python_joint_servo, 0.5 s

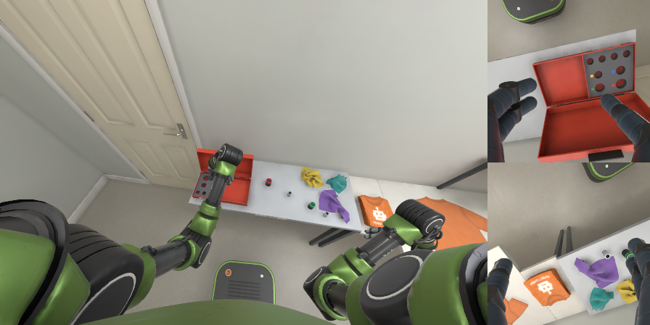R joints 50 -1 126 -36 -103 -130, 266 -539 344, 0 0 -100, 42 91 0, 126, tips 0 -75 146, 12 74 147, -12 74 147. L joints -18 11 108 -43 -109 -112, 514 155 324, 0 0 -100, 37 93 0, 72, tips 0 45 146, 12 -44 147, -12 -44 147. Torso joints 835. Base. Camera 105 7 1031, 59 5 -81, 8 -100 0
right.servo_j([0.873, -0.016, 2.201, -0.636, -1.793, -2.277])
right.gripper.move(0.126)
right.move_thumb(0.000, -0.075, 0.146)
right.move_index(0.012, 0.074, 0.147)
right.move_middle(-0.012, 0.074, 0.147)
left.servo_j([-0.313, 0.193, 1.880, -0.745, -1.906, -1.953])
left.gripper.move(0.072)
left.move_thumb(0.000, 0.045, 0.146)
left.move_index(0.012, -0.044, 0.147)
left.move_middle(-0.012, -0.044, 0.147)
torso.move(0.835)
base.move(0.000, 0.000, 0.000)

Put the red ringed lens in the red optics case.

right.servo_j([0.874, -0.019, 2.206, -0.636, -1.794, -2.279])
left.servo_j([-0.311, 0.190, 1.885, -0.746, -1.906, -1.955])
left.gripper.move(0.073)
left.move_thumb(0.000, 0.046, 0.146)
left.move_index(0.012, -0.045, 0.147)
left.move_middle(-0.012, -0.045, 0.147)
base.move(0.071, -0.124, -0.048)
